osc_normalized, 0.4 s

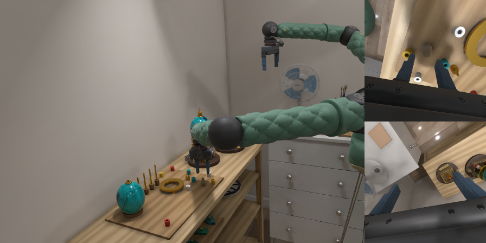R 726 -142 1329, 0 0 -100, 0 100 0, 110. L 714 473 909, 0 -1 -100, 88 48 0, 42. Base. Camera -373 1497 1644, 73 -62 -30, -67 -74 -9

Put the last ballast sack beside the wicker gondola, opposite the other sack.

[0.000, -0.003, 0.000, 0.000, 0.000, 0.000, -1.00, 0.003, 0.022, -0.042, -0.006, 0.005, -0.002, 0.24, 0.000, 0.000, 0.000]
